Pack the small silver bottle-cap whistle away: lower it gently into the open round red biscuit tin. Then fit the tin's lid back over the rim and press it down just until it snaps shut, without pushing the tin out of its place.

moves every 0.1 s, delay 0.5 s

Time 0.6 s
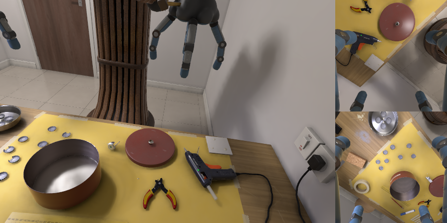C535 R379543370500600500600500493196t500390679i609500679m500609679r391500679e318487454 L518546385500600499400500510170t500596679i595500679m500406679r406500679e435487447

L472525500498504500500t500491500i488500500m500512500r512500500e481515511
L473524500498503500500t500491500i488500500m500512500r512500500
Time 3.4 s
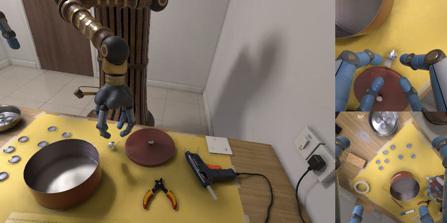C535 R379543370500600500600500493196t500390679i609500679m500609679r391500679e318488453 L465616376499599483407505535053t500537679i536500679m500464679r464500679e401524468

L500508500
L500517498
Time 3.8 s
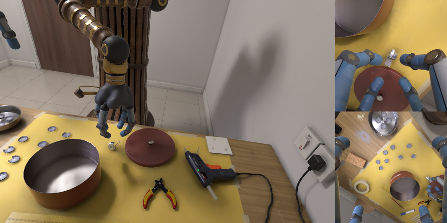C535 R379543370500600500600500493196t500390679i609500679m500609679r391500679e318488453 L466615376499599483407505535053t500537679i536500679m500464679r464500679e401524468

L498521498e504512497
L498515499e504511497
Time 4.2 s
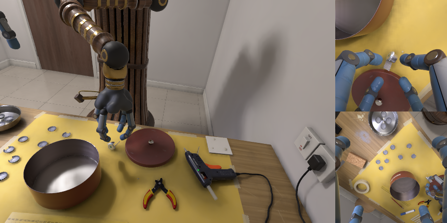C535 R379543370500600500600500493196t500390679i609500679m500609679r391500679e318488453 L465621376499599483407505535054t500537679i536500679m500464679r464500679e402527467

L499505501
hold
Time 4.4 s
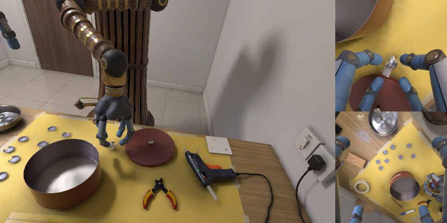C535 R379543370500600500600500493196t500390679i609500679m500609679r391500679e318488453 L465627375499599483407505535054t500537679i536500679m500464679r464500679e403530467

hold
hold
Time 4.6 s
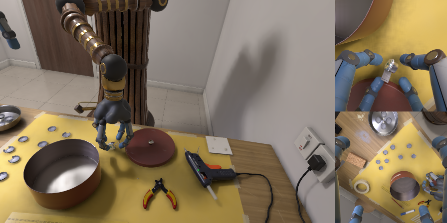C535 R379543370500600500600500493196t500390679i609500679m500609679r391500679e318488453 L464630374499599483407505535054t500537679i536500679m500464679r464500679e403532466

Lt500494500i495500500m500505500r505500500
R501499501 Lt500488500i489500500m500510500r511500500
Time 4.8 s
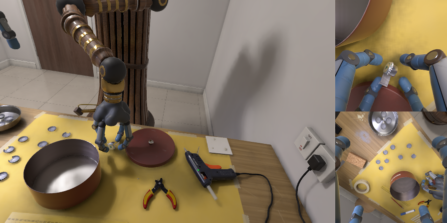C535 R379543370500600500600500493196t500390679i609500679m500609679r391500679e317488453 L463632374499599483407505535054t500537679i536500679m500464679r464500679e404533466

Lt500487500i488500500m500512500r512500500
Lt500487500i488500500m500512500r512500500
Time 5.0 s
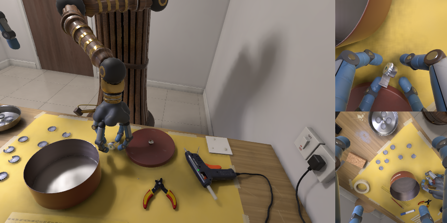C535 R379543370500600500600500493196t500390679i609500679m500609679r391500679e318488453 L463632374499599483407505535054t500537679i536500679m500464679r464500679e403534466

Lt500494500i495500500m500510500r505500500
Lt500495500i494500500m500505500r505500500
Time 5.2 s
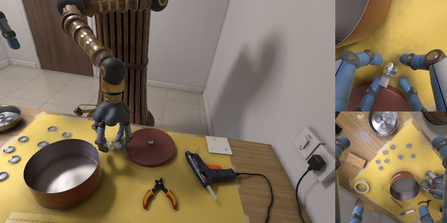C535 R379543370500600500600500493196t500390679i609500679m500609679r391500679e318488453 L463632374499599483407505535053t500537679i536500679m500464679r464500679e403533466

Lt500498499i498500499m500502499r502500499
Lt500494497i494500497m500505496r506500497
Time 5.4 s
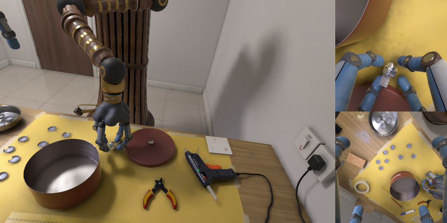C535 R379543370500600500600500493196t500390679i609500679m500609679r391500679e318488453 L463632374499599483407505535039t500529679i530500679m500469679r470500679e403533466

Lt500492495i491500494m500510494r509500495
Lt500494497i493500497m501508496r506500497
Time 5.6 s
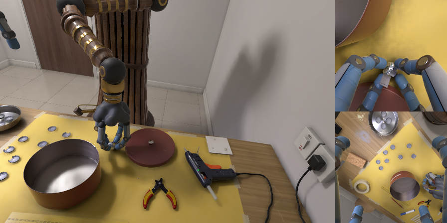C535 R379543370500600500600500493196t500390679i609500679m500609679r391500679e318488453 L463632374499599483407505535025t500521679i524500679m500476679r476500679e403533466

hold
L501500501i495501498
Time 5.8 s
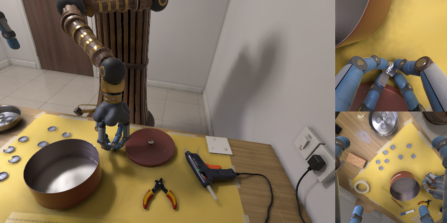C535 R379543370500600500600500493196t500390679i609500679m500609679r391500679e318488453 L463632374499599483407505535023t500520680i522500679m500478680r478500679e403533466

hold
hold
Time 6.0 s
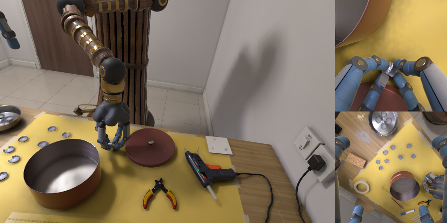C535 R379543370500600500600500493196t500390679i609500679m500609679r391500679e318488453 L463632374499599483407505535021t500519679i521500678m499478679r481500677e403533466

L501500501
hold
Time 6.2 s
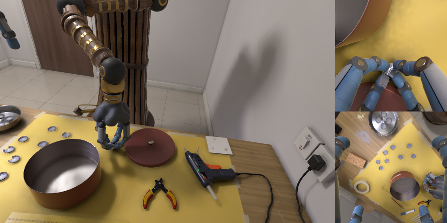C535 R379543370500600500600500493196t500390679i609500679m500609679r391500679e318488453 L463632374499599483407505535021t500519679i520499678m499478678r485500675e403533466

L501500500
hold
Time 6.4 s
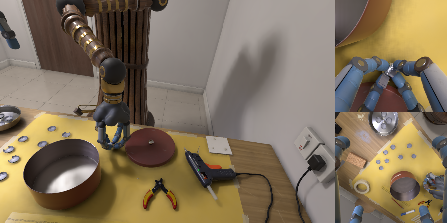C535 R379543370500600500600500493196t500390679i609500679m500609679r391500679e318488453 L463632374499599483407505535021t500519679i520500678m499478678r485500675e403534466

L501500501m503507497
hold
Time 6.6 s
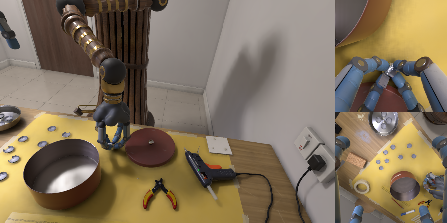C535 R379543370500600500600500493196t500390679i609500679m500609679r391500679e318488453 L463632374499599483407505535021t500519679i520500678m499479678r485500675e403534466

hold
Lt500494497i495501497m503508496r501500499
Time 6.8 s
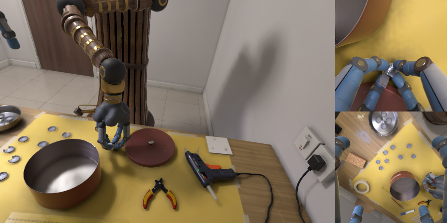C535 R379543370500600500600500493196t500390679i609500679m500609679r391500679e318488453 L463632374499599483407505535021t500519679i520500678m499479678r485500675e403534466

Lt500493496i493501496m503509495r502500498
Lt500494497i495501497m503508496r501500499
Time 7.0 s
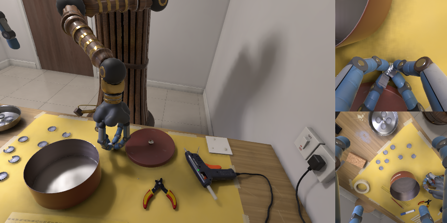C535 R379543370500600500600500493196t500390679i609500679m500609679r391500679e318488453 L463632374499599483407505535021t500519679i520500678m499479678r485500675e404534466

Li495501498m502507497
L501495501r500500501
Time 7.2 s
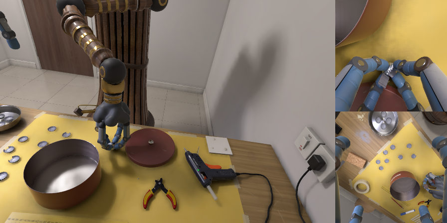C535 R379543370500600500600500493196t500390679i609500679m500609679r391500679e318488453 L463632374499599483407505535021t500519679i520500678m499478678r485500675e403534466

L501485502
L501472503
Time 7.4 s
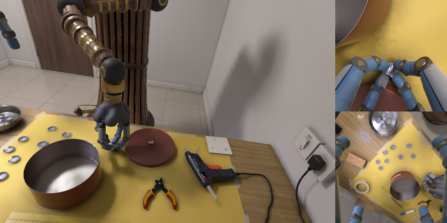C535 R379543370500600500600500493196t500390679i609500679m500609679r391500679e318488453 L463632374499599483407505535021t500519679i520500678m499479678r485500675e403534466

L501461505e496479502
L499454502e497473501
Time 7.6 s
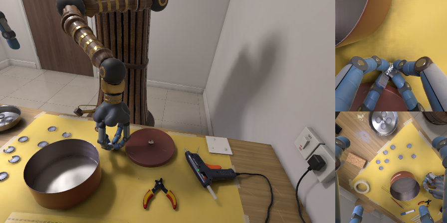C535 R379543370500600500600500493196t500390679i609500679m500609679r391500679e318488453 L463632374499599483407505535020t500519679i520500678m500479678r486500674e403534466

L497451499t499493496i493501496m502510495r502500498e498474501
L491458488500500499500i492501496m502511495r503500498e501482497
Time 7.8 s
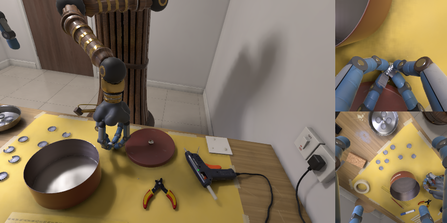C535 R379543370500600500600500493196t500390679i609500679m500609679r391500679e318488453 L463630374499599483407505535021t500519679i521500678m500478678r485500675e403533466

L482473472t499492496i491501496r504500498e508492491
L474488461500500499500r503500499e513501484
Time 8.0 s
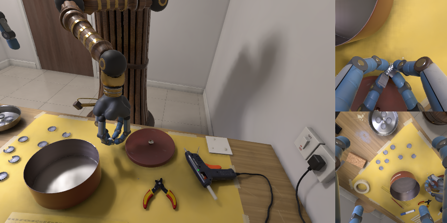C535 R379543370500600500600500493196t500390679i609500679m500609679r391500679e318488453 L463623375499598483407505535021t500519679i521500678m500478678r485500676e402531467

L472498458500500499500t499493496i493501496m502510495r501500499e517508479
L471501457t499492496i492501496m502511495r502500499e520510478
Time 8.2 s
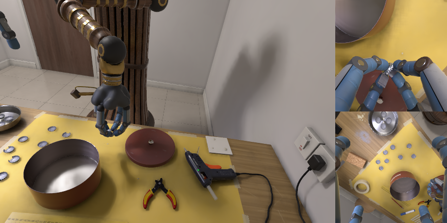C535 R379543370500600500600500493196t500390679i609500679m500609679r391500679e318488453 L463613375498598482407505535021t500519679i521500678m500478678r485500676e401524468

L472502457499500500500e524512475
L473502460498500500500e524511477
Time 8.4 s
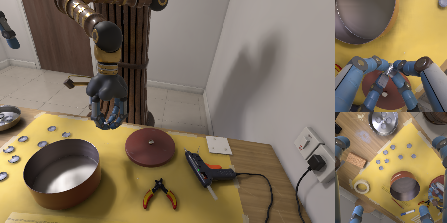C535 R379543370500600500600500493196t500390679i609500679m500609679r391500679e318488453 L460604371499598482407506535020t500519678i520500678m500479678r486500675e401519469

L476503465498500500500m502511494e525511478
L481502472e525509478
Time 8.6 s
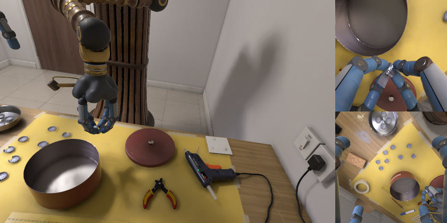C535 R379543370500600500600500493196t500390679i609500679m500609679r391500679e318488453 L454603361500598483407506535020t500519679i520500678m500479678r487500675e403519466

L487501481e521506482
L493500490
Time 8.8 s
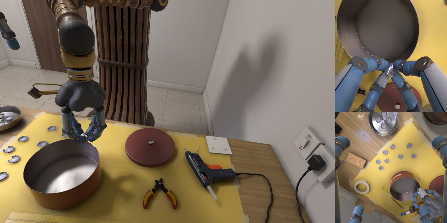C535 R379543370500600500600500493196t500390679i609500679m500609679r391500679e318488453 L448603351501599483407507535020t500519678i520500678m500479678r486500675e407521461

L498499497
L500500501499500500500t499493496i494500497m502508496r501500499
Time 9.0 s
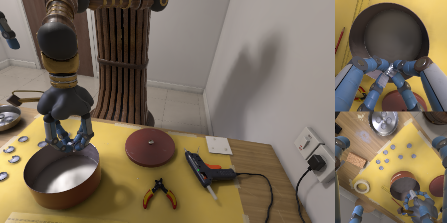C535 R379543370500600500600500493196t500390679i609500679m500609679r391500679e317488453 L442604342502599483407508535020t500519679i520500678m500479678r486500675e412523456

Lt499495497i496500498m502506497r499500500
hold
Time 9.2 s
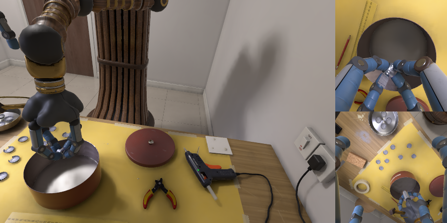C535 R379543370500600500600500493196t500390679i609500679m500609679r391500679e317488454 L439605336503599483407509535020t500519679i520500678m500479678r487500675e417524452

L502504501t499494497i495501498m502507497
L502513501
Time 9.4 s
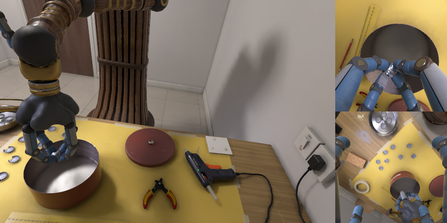C535 R379543370500600500600500493196t500390679i609500679m500609679r391500679e317488454 L437605334502598483407508535020t500519679i520500678m500479678r487500675e420525451

L501525501
L501534501
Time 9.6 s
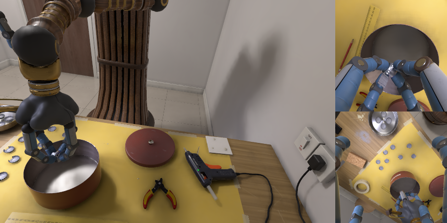C535 R379543370500600500600500493196t500390679i609500679m500609679r391500679e317488454 L437605334503598482407509535020t500519678i520500678m500479678r486500675e420525451

L501537501e512521494
L501534501e512518494
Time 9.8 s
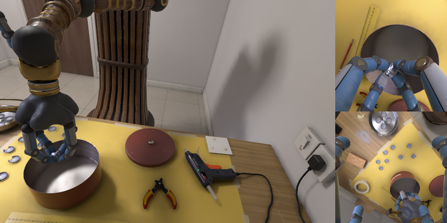C535 R379543370500600500600500493196t500390679i609500679m500609679r391500679e317488454 L437605334503598482407509535021t500519678i521500678m500479678r486500675e420525451

L501527502t499494497i494501497m502509495r501500499
L501518502t499493497i493501496m502510495r503500499
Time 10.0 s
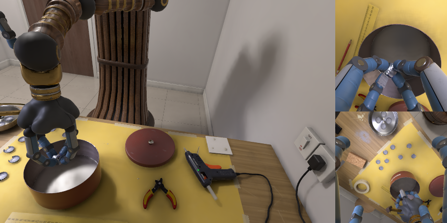C535 R379543370500600500600500493196t500390679i609500679m500609679r391500679e318488453 L437609334503598482407509535021t500519678i521500678m500478679r485500675e420527451

L501511501t499494497i494501497m502509496r501500500
L501509501t499494497i495500498m502507497
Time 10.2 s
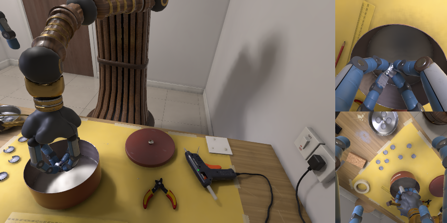C535 R379543370500600500600500493196t500390679i609500679m500609679r391500679e318488453 L437618334503598482407509535021t500519678i521500678m500478679r485500675e421531450

L501507501t499494497
hold
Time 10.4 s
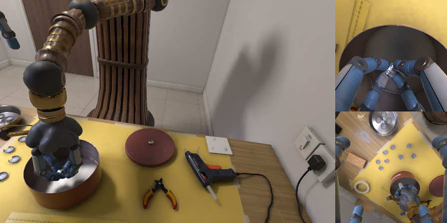C535 R379543370500600500600500493196t500390679i609500679m500609679r391500679e317488453 L437625334503598482407509535021t500519678i521500678m500478679r485500675e423535450

Lt499494497m502508496
L501500502t499493497i493500497m502509495r502500499
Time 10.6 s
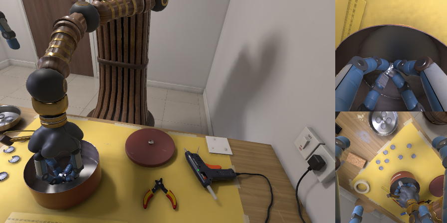C535 R379543370500600500600500493196t500390679i609500679m500609679r391500679e317488453 L437629334503598482407509535020t500519679i520500678m500479678r486500675e423538449

Lt499493496i492501496m501511495r503500498
Lt499492496
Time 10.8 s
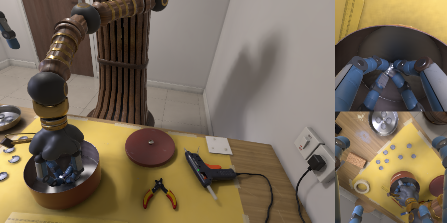C535 R379543370500600500600500493196t500390679i609500679m500609679r391500679e317488454 L437631334503598482407509535021t500519679i521500678m500479678r486500675e424539449

Lt500496498i496500498m501505497r501500499
Lt500501500i500500501m501500500r499500500
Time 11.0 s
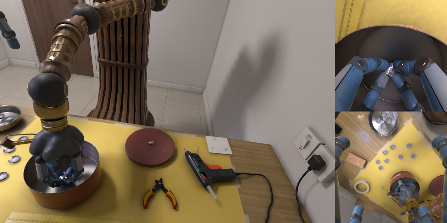C535 R379543370500600500600500493196t500390679i609500679m500609679r391500679e317488453 L437631334503598482407509535021t500519678i521500678m500479678r486500675e424539449

Li501500500m500499500
Lt500502500i502500500m500498500r498500500
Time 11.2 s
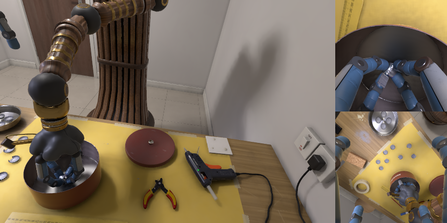C535 R379543370500600500600500493196t500390679i609500679m500609679r391500679e317488453 L437631334503598482407509535020t500519679i521500678m500479678r486500675e424539449

Lt500502500i502500500m500498500r497500501
Lt500503500i503500500m500497500r496500501
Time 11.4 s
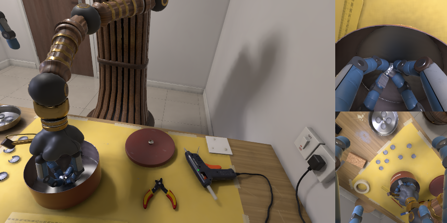C535 R379543370500600500600500493196t500390679i609500679m500609679r391500679e317488453 L437631334503598482407509535020t500519678i520500678m500479678r487500675e424539449

Lt500506500i506500500m500494500r492500502
Li504500500m500496500r491500502
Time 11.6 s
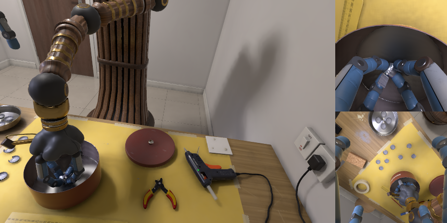C535 R379543370500600500600500493196t500390679i609500679m500609679r391500679e317488453 L437631334502598482407509535022t500520679i521500679m500478678r486500675e424539449

Lt500504500m500498500r492500502
Lr495500502
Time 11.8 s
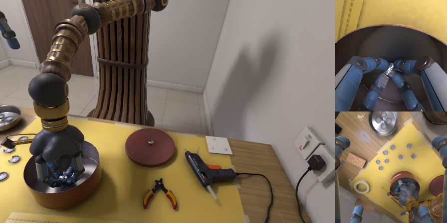C535 R379543370500600500600500493196t500390679i609500679m500609679r391500679e317488453 L437631334503598482407509535024t500521679i522500679m500477678r485500675e424539449

L503498501t500506500i506500500m500495500r492500501
L505497500t500510500i511500500m500490500r488500501
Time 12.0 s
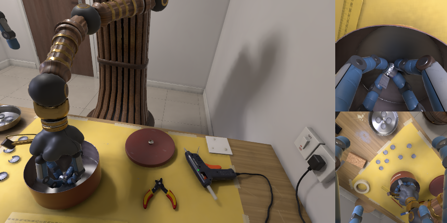C535 R379543370500600500600500493196t500390679i609500679m500609679r391500679e317488453 L437631334503598482407509535028t500523679i524500679m500475678r483500676e424540449

L506497500t500509500
hold
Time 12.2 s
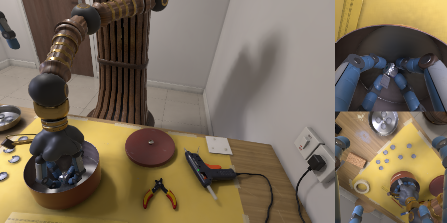C535 R379543370500600500600500493196t500390679i609500679m500609679r391500679e317488453 L437631334503598482407509535035t500527679i527500679m500472678r477500677e424540449

hold
hold
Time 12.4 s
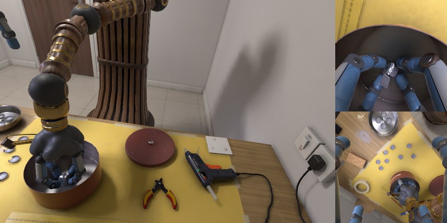C535 R379543370500600500600500493196t500390679i609500679m500609679r391500679e317488453 L437631334502598482407509535036t500528679i527500679m500472678r474500678e424539449

hold
L502490501
